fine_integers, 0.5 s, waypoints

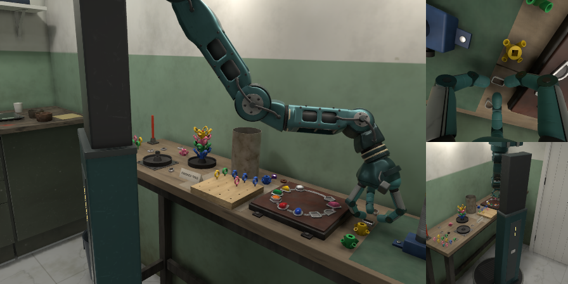R 469 -327 868, 0 0 -100, -24 97 0, 29, tips 0 -23 136, 20 11 137, -20 11 137. Base. Camera -209 -783 1254, 43 86 -27, 90 -44 3
46923,-32712,86844,-3742,31190,22,2909,0,-2280,13645,1980,1143,13677,-1981,1144,13662,0,0,0

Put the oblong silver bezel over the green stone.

46874,-32800,84985,-3729,31186,5,2902,0,-2295,13649,1971,1180,13670,-1997,1138,13655,-4,0,-3
